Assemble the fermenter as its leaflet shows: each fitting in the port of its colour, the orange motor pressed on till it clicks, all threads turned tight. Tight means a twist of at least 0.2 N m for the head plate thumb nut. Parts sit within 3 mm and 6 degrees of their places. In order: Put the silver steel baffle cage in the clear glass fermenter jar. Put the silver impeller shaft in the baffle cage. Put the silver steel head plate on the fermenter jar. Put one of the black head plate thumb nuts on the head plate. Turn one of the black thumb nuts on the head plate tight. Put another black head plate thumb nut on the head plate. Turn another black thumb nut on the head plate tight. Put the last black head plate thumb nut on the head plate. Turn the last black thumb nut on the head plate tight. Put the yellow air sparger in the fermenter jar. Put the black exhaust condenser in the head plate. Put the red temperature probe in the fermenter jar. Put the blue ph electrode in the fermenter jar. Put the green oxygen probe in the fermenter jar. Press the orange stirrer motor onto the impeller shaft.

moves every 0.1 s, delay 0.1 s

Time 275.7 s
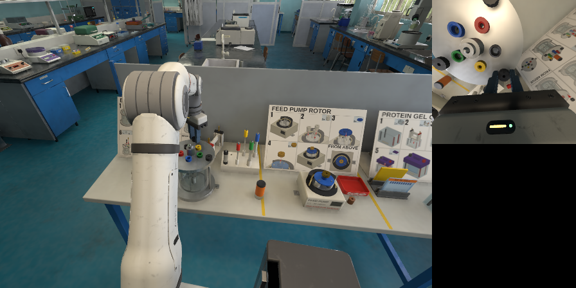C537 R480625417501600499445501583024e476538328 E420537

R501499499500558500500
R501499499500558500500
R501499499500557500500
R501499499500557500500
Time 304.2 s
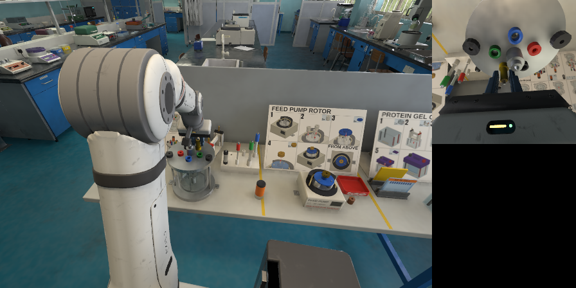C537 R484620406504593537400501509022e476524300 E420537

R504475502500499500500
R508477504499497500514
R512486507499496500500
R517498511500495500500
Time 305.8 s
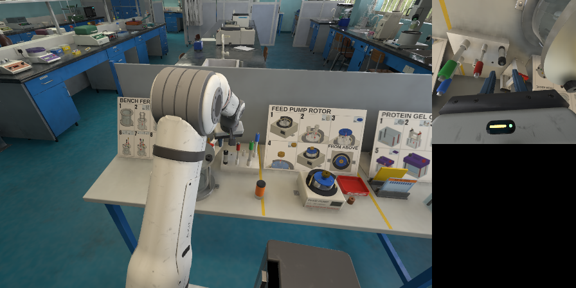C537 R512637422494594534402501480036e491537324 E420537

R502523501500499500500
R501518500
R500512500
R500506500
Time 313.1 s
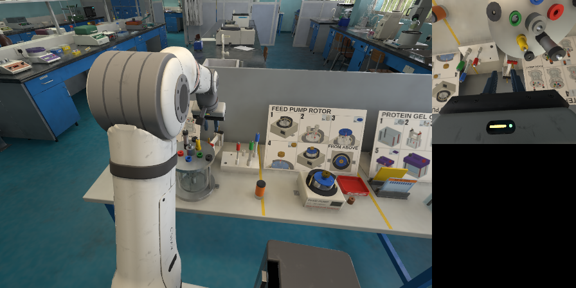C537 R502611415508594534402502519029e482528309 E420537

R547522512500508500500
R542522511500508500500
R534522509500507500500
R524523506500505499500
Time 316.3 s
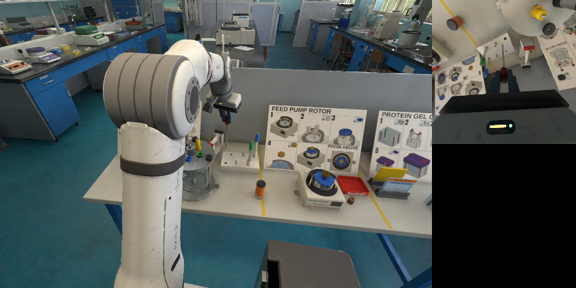C537 R509596414518594530412501548014e481526305 E420537

R463461485500509500500
R462463484499509500500
R461465484499510500500
R459471482500511501500
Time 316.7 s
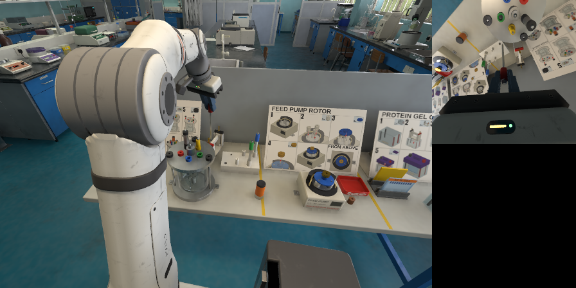C537 R493580407522594527420502559014e475523298 E420537

R457479481500511501500
R459490482500510500500
R465498486499508500500
R473505489499506500500
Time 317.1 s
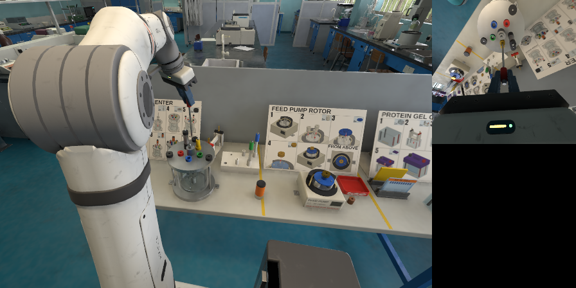C537 R476575400526593524429502570014e471522293 E420537

R481510492500505501500
R485518493500504501500
R487523495500504500500
R491524497
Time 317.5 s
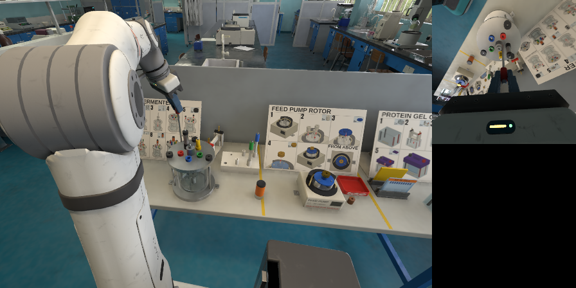C537 R469581397527593523434501575014e470522292 E420537

R496521499
R500514499
R500508500
R500503500
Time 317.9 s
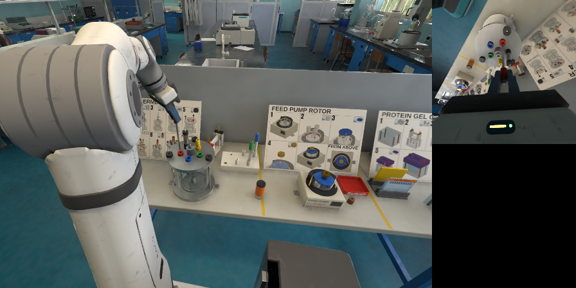C537 R468588396528593522434501575014e469522292 E420537

R500501500
hold
R500500500
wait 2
R501504500
R501508500
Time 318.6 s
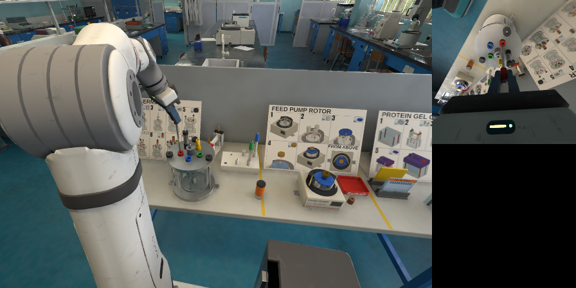C537 R468588397528593522434501575014e469522292 E420537

R500510500
R500511500
R500515500
R500521500
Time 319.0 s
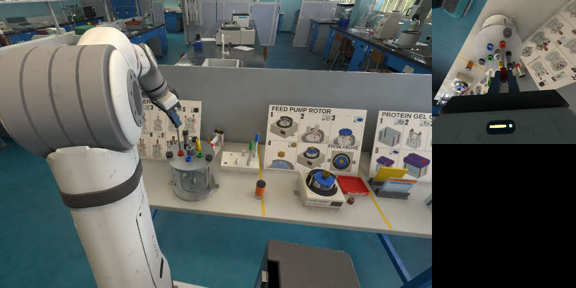C537 R469593397528593522434501575014e469522293 E420537

R500527500
R500531500
R501532500
R501532500
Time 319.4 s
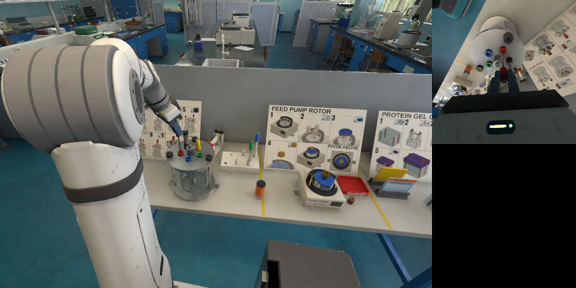C537 R469605397528593522434501575014e469523296 E420537

R501531500
R501528500
R501520500
R501513500
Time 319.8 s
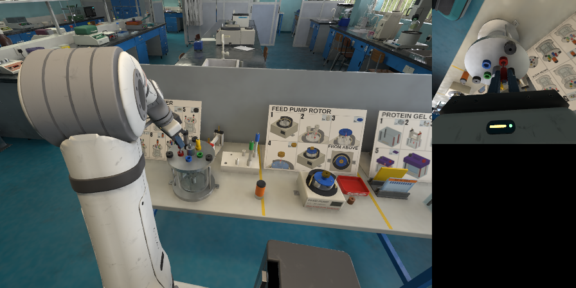C537 R469617397527594522434501575014e468524300 E420537

R501508500
R501505500
R501503500
hold
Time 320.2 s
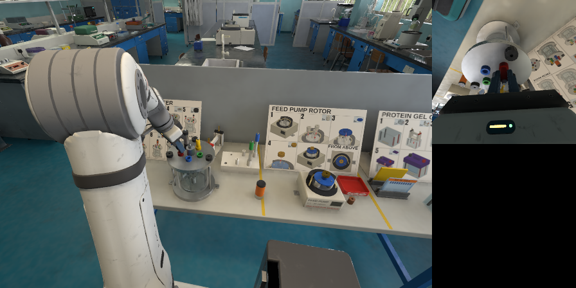C537 R469620396527594523434501575014e468524301 E420537

hold
R500500500500500500500
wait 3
R500500500500500500510
R500500500500500500508
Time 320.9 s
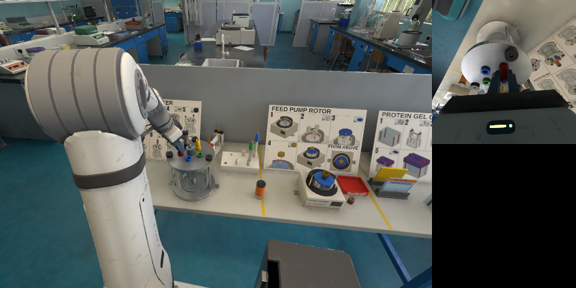C537 R469620396527593523434501575017e468524301 E420537

hold
hold
R500496500
R501489500
R501479500
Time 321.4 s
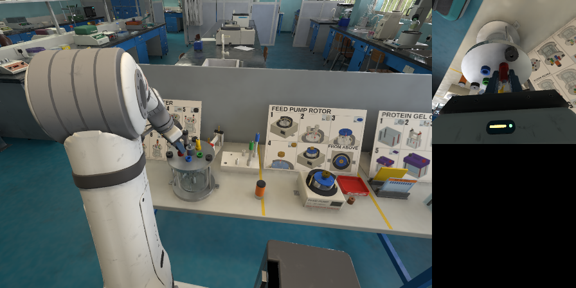C537 R469620396527593523434501575022e468524300 E420537

R501468500
R502463501
R507467503
R513475507500498500510
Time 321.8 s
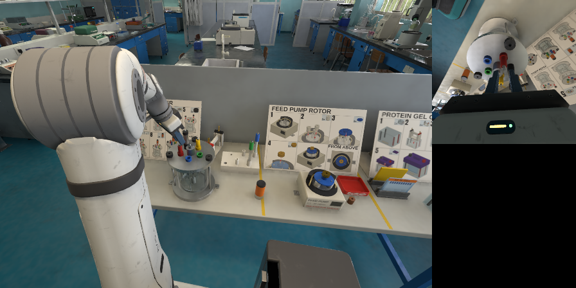C537 R469607397527593523434501575022e469523296 E420537

R521485510500497499500
R524492512500496499500
R522498511500497500500
R522501511500497500500
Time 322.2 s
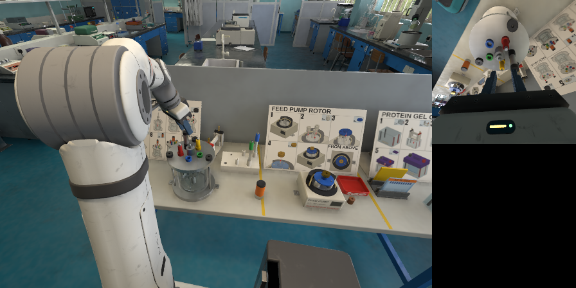C537 R478601401527593524431501572032e471523297 E420537

R528504513500496500500
R536507517500495500500
R543510521501494500500
R546512522501493499500
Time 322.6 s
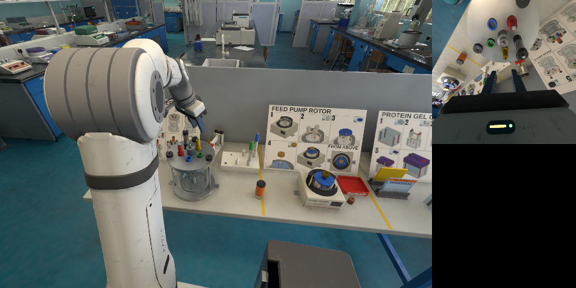C537 R491603407525594525426501568032e475525303 E420537

R548512523500493499500
R548512523500493499500
R548512523501493500500
R547512522501493500500
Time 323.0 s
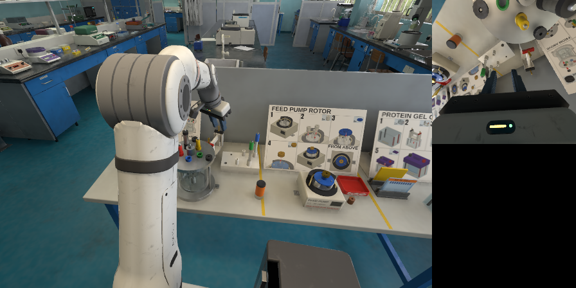C537 R510608416522594527420501560032e482529313 E420537

R547512522501493499500
R547512523500493499500
R547512523500493499500
R546512522501493500500
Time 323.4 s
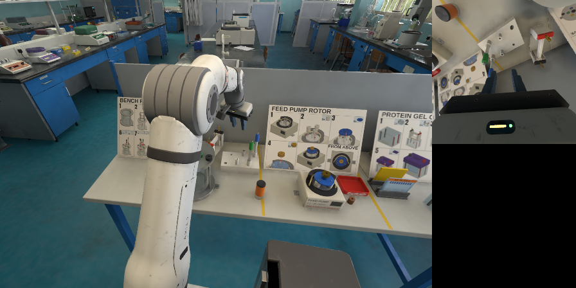C537 R530613426519594530414501551032e492537324 E420537

R542513519501494500500
R535514516501495499500
R524518512500497499500
R515522508500498500500
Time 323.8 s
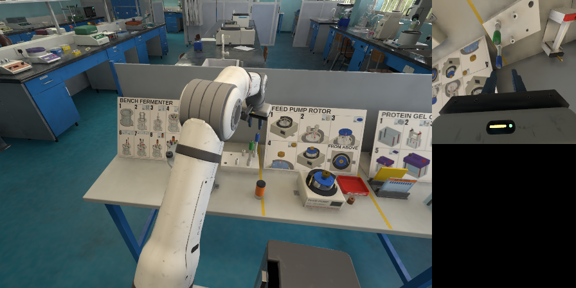C537 R546620433516594531410501544032e501546332 E420537

R508525504
R504524501
R500521500
R499516500
